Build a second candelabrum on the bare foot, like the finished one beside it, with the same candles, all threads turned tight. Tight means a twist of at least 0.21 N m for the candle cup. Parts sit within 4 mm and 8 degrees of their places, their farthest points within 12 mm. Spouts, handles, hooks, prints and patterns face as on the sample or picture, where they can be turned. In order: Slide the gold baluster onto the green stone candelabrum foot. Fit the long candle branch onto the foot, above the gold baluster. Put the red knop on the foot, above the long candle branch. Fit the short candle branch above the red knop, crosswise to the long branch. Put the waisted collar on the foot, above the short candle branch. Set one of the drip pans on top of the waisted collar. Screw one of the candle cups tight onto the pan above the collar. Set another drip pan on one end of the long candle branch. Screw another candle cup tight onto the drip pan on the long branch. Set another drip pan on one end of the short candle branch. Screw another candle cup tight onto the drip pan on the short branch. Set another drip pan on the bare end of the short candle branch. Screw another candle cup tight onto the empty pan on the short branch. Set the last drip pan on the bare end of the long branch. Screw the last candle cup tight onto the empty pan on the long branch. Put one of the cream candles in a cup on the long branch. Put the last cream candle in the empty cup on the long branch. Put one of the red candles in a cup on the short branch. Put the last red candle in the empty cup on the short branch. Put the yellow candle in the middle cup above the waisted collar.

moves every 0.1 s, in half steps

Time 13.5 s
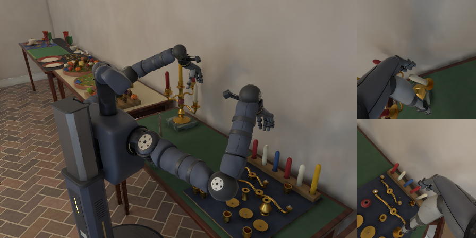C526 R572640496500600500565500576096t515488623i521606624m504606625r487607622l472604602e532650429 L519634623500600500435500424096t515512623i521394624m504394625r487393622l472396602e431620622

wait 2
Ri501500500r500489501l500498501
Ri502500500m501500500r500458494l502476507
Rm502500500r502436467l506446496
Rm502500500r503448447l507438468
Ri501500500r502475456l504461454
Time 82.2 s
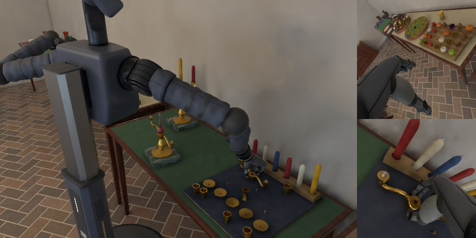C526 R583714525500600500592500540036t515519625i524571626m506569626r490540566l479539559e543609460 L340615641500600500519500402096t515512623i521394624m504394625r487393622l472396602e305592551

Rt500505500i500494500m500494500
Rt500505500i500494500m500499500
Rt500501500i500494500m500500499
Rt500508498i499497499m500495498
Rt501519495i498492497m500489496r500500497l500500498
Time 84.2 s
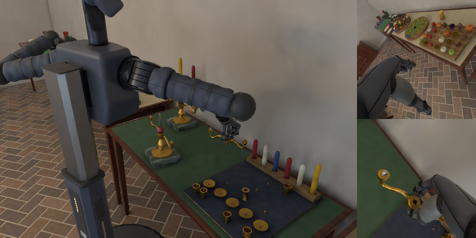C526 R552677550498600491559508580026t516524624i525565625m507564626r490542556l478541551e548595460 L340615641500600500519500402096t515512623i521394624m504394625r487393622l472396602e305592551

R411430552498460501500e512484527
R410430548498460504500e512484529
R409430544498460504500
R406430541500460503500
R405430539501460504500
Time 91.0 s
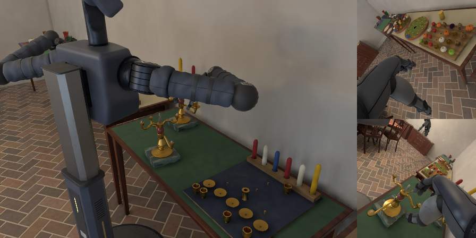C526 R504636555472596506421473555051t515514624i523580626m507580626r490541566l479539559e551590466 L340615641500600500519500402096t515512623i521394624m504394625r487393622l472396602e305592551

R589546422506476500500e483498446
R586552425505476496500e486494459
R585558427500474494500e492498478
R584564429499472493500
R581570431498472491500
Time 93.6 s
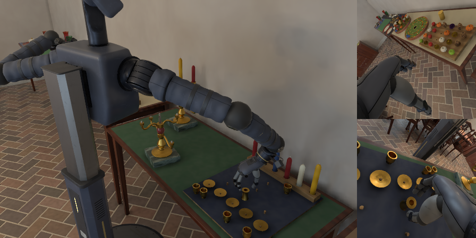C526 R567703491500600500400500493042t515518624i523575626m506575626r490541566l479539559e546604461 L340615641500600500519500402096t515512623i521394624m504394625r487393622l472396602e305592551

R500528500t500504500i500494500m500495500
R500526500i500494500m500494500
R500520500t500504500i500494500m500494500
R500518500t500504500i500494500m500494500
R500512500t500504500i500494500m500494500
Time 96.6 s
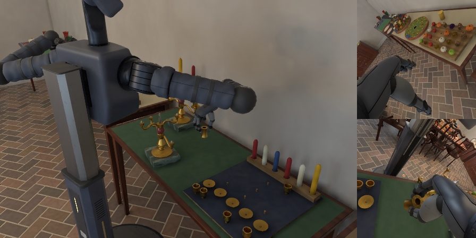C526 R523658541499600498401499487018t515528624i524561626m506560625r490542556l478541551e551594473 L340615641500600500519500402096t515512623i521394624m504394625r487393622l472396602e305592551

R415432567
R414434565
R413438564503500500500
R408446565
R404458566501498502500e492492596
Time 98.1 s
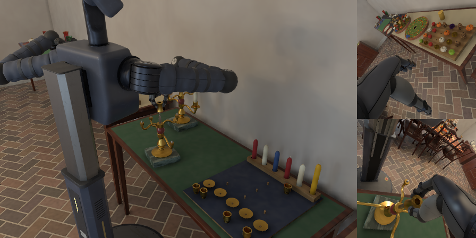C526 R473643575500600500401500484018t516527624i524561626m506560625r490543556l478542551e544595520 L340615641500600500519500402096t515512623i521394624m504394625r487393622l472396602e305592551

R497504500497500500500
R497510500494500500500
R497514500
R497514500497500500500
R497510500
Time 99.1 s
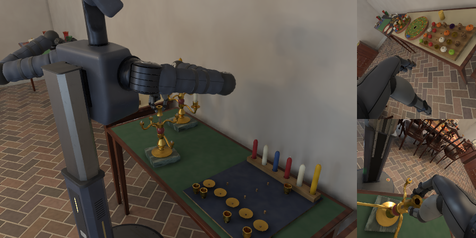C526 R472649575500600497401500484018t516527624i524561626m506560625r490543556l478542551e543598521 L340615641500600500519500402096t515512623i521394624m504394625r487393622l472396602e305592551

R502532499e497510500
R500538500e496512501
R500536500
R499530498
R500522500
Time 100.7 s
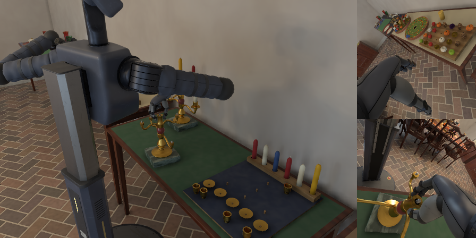C526 R472660575500600497401500484032t515522625i525568626m507568626r490542557l478542551e542603521 L340615641500600500519500402096t515512623i521394624m504394625r487393622l472396602e305592551

Rt500500499r500499504l500498504
Rt500501500i499502500m500503500r500499503l501498506
R502490499t500496500i500506499m500506499r500499505
R502476496l501500504
R507460489500504500500r500500504
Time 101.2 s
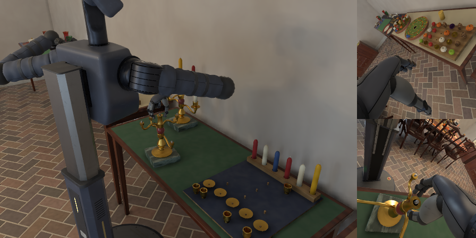C526 R472657574500600497401500484043t515518624i524576625m507576625r490540564l479539558e542602521 L340615641500600500519500402096t515512623i521394624m504394625r487393622l472396602e305592551

R516448479501510502500t500498500r500500502l500500502
R535450457503516500500e535466433
R555462438505520496500r500500501
R571492423505518490500
R582522420505516485500
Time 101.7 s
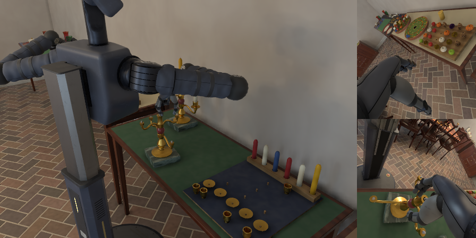C526 R486649560505600501400505500044t515517624i524577625m507577625r490540566l478539560e551595501 L340615641500600500519500402096t515512623i521394624m504394625r487393622l472396602e305592551

R584542423503514482500
R581552426500514479500e504488397
R577562427496514477500e497490408
R571570429495516475500e492496417
R560582428494520474500
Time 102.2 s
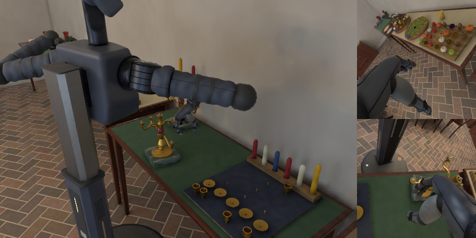C526 R508665540525597498404525514045t515517624i524577625m507577625r490540566l478539560e551593474 L340615641500600500519500402096t515512623i521394624m504394625r487393622l472396602e305592551

R548592430493522470500
R535600436491522468500
R524604442490524467500
R516608447488524468500
R511604451488522471500
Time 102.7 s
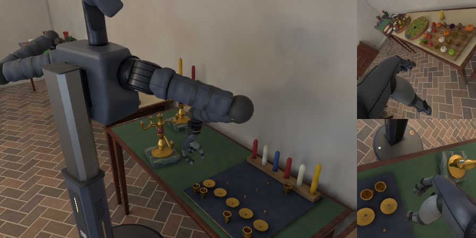C526 R517693523550585481421553530045t515517624i524577625m507577625r490540566l478539560e548601467 L340615641500600500519500402096t515512623i521394624m504394625r487393622l472396602e305592551

R510590460489516475500
R511572470492512481500e491536521
R509548479495508488500
R507528489498504494500
R503512495
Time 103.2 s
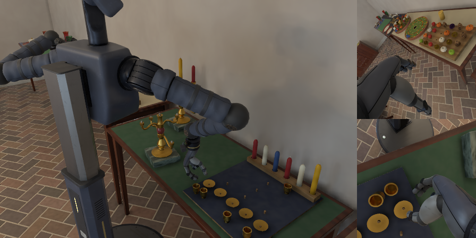C526 R520707517558576472431564533045t515517624i524577625m507577625r490540566l478539560e546610470 L340615641500600500519500402096t515512623i521394624m504394625r487393622l472396602e305592551

hold
hold
hold
R504506499t500505500i500496500m500496500
R510512497
R513518494t500505500i500496500m500496500
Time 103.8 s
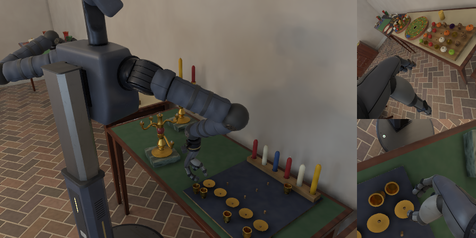C526 R521708516558577472431564533039t515520624i524574625m507574625r490540566l478539560e546610470 L340615641500600500519500402096t515512623i521394624m504394625r487393622l472396602e305592551

R516520491t500504500i500496500m500496500
R515518493t500504500i500496500m500496500
R513516494t500504500i500496500m500496500
R509512495t500504500i500496500m500496500
R505506496t500505500i500496501m500496501
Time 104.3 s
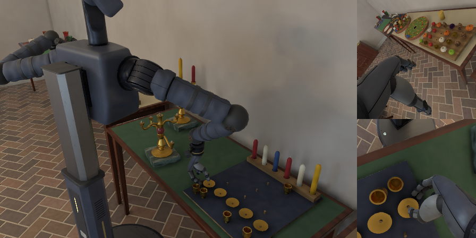C526 R524713515558577472431564533027t515526625i524568625m507568625r490540566l478539560e545610470 L340615641500600500519500402096t515512623i521394624m504394625r487393622l472396602e305592551

R505504496t500505500i500496501m500496501
Rt500505500i500495500m500495500
Rt500504500i500493500m500494500
Rt500505500i500493500m500495500
Rt500505500i500494500m500495500
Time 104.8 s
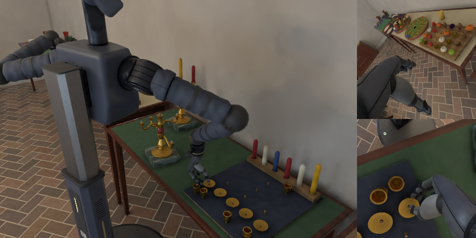C526 R525713514558577472431564533013t515533625i524560626m507561625r490540566l478539560e545610469 L340615641500600500519500402096t515512623i521394624m504394625r487393622l472396602e305592551

Rt500505500i500493499m500495500
Rt500505500i500493499m500495500
Rt500505500i500494500m500495500
Rt500505500m500495500
Rt500502499i499499499m500499499
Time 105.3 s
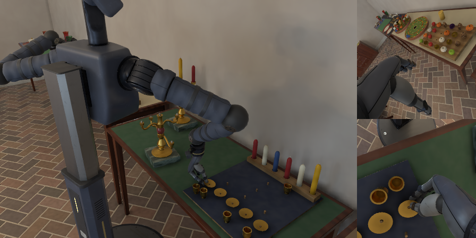C526 R525713514558577472431564533000t515539625i524553626m507554626r490540566l478539560e545611469 L340615641500600500519500402096t515512623i521394624m504394625r487393622l472396602e305592551

Rt500505498i499497498m499498499r500500499l501500499
Rt501510496i498495497m499497497r500500497l501500497
R500498500t501511496m499496498
R500490500i499494498m500495497r500500497
R500478503m500495498r500500497l501501497
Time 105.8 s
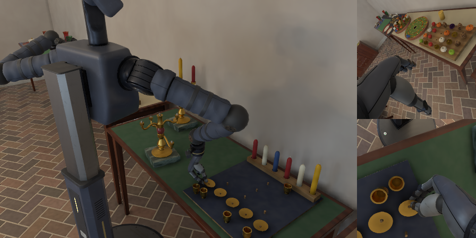C526 R525712514558577472431564533000t515541624i524552625m506554625r490540563l479539557e545610469 L340615641500600500519500402096t515512623i521394624m504394625r487393622l472396602e305592551

R497460508
R492444515499500498500r500500497
R485426529i498495498r500500497l500500498
R477412544496500498500
R471406556493498498500r500501497l500500498e517482551
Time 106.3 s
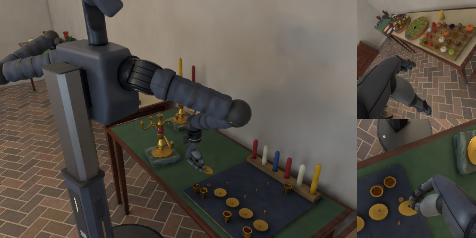C526 R522696520559576471431565532000t515541624i524551625m506553625r490540559l479540553e547605470 L340615641500600500519500402096t515512623i521394624m504394625r487393622l472396602e305592551

R468404561493498498500
R465404564493498498500
R461406565492498497500r499501499l500501499
R459410566493498495500
R455412567495498494500
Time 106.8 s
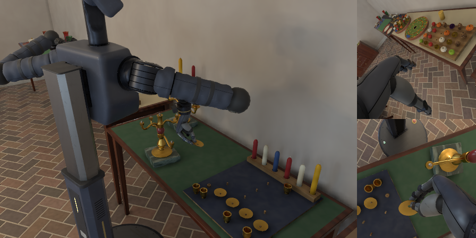C526 R512670537561572469432569526000t515541624i524551625m506553625r490541557l478541552e550602491 L340615641500600500519500402096t515512623i521394624m504394625r487393622l472396602e305592551

R451414568495498494500r500502499l500501499
R446416567496500493500
R439424567498500491500e472470618
R431430567498498491500e463438629
R425440566499500490500e451420628
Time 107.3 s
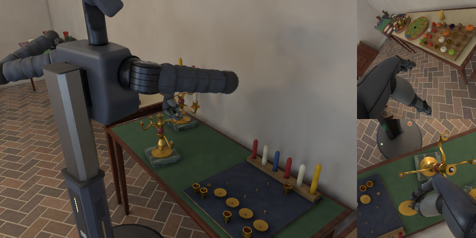C526 R496648555567567468437574524000t515541624i524551625m506553625r490543556l478542551e544593522 L340615641500600500519500402096t515512623i521394624m504394625r487393622l472396602e305592551

R424450565501502489500e438438616
R418464564502502487500e425462606
R417480563501504486500e414472599
R426504558497504484500e411486586 Le499502498
R436528549493502482500e411524571
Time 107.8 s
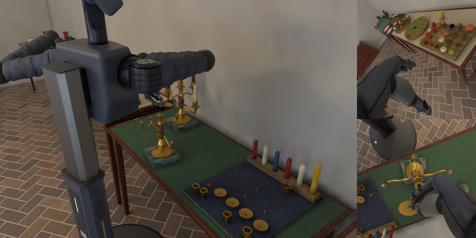C526 R475640572574558465448582525000t515541624i524551625m506553625r490543556l478542551e522582550 L340615641500600500519500402096t515512623i521394624m504394625r487393622l472396602e305591551

R452542536491502484500e422550550
R468548524493500485500e439558531
R485540513495500491500e464550513
R493526504e481536503
R499514498
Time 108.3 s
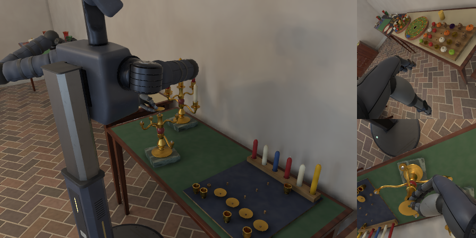C526 R467650578579547461458588520000t515541624i524551625m506553625r490543556l478542551e508595558 L340615642500600500519500402096t515512623i521394624m504394625r487393622l472396602e305591551

R502504499502498499500
hold
R500500500500500500500
hold
R500502500507500499500
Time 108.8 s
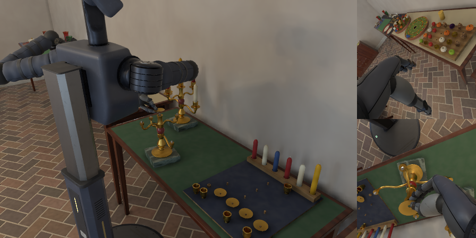C526 R467651578580547462458588520000t515541624i524551625m506553625r490543556l478542551e508595557 L340615641500600500519500402096t515512623i521394624m504394625r487393622l472396602e305592551

R500506500514500498500
R500508497514500498500e508510494
R500508497510500499500e506518492
R502506499506500500500e502520493
R500506500e500518494
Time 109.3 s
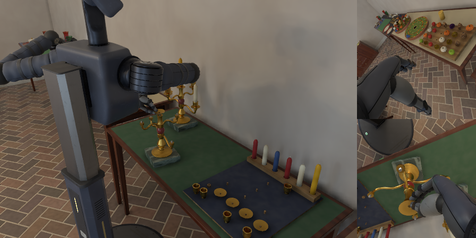C526 R467653578580550467459586529000t515541624i524551625m506553625r490543556l478542551e510598556 L340615641500600500519500402096t515512623i521394624m504394625r487393622l472396602e305592551

R500508500e499516496
R500510500e499508498
R500510500
R500508500
hold
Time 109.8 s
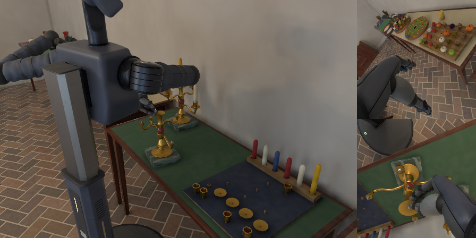C526 R467655578580550467458586529000t515541624i524551625m506553625r490543556l478542551e510600555 L340615641500600500519500402096t515512623i521394624m504394625r487393622l472396602e305592551

hold
hold
Rt500505498i499497499m500498499
R498500501t500499500i500499500m500499500
Rt500499500i500502500m500502500
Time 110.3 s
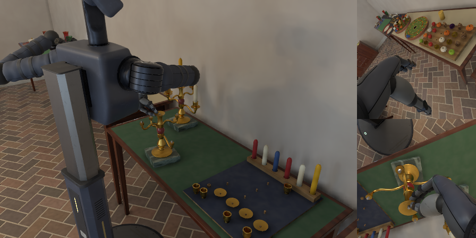C526 R467655578580550467458586529000t515540624i524552626m506553625r490543556l478542551e510600555 L340615641500600500519500402096t515512623i521394624m504394625r487393622l472396602e305592551

Rt500498500i500503500m500503500
R499500498t500497500i500505500m500505500
Rt500493500i500509500m500507500r500499502l500499501
Rt500494500r500497503l501497503
Rr500498506l501498505
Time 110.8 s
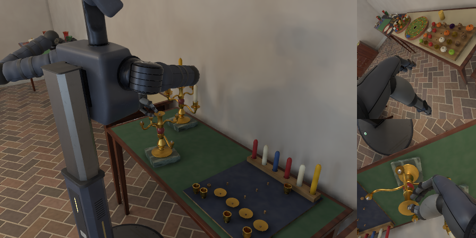C526 R466655578580550467458586529012t515533624i524560625m506561625r490542557l478541552e509600556 L340615641500600500519500402096t515512623i521394624m504394625r487393622l472396602e305592551

R498500501t500497500i500503500m500503500r500499504
R493496504t500489500i500510500m500511500l500500502
R485492507t500481500i500518500m500518500r500500502l500500503
R477480509501496504500m500516500r500500502
R474468506502490509500i500510500r500500502
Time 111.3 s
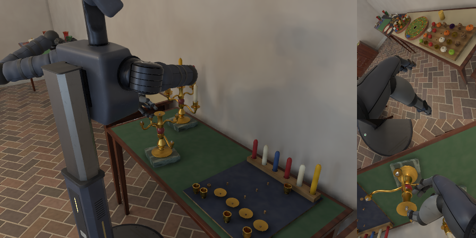C526 R463653579580551468457586529046t515517624i524577626m506577625r490541563l478539557e507600557 L340615641500600500519500402096t515512623i521394624m504394625r487393622l472396602e305592551

R488456492503478519500r500500502l501500502
R505446478505468530500r500500502e560464475
R523444465503462537500r500500502e583436461
R535448455501456541500e594438441
R542462448497454542500e599476419
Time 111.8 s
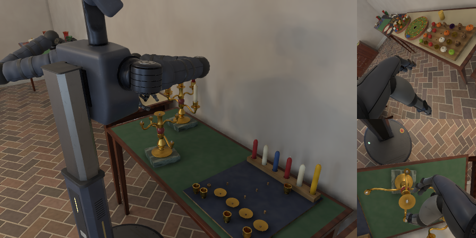C526 R465641574569572492429569513053t515513624i524580625m506580625r490541565l479539559e523588549 L340615641500600500519500402096t515512623i521394624m504394625r487393622l472396602e305591551

R550480444492454541500e594510401
R559504442491456536500
R566522441490458532500
R569540436489460528500e558544377
R572552433489462528500e544548370
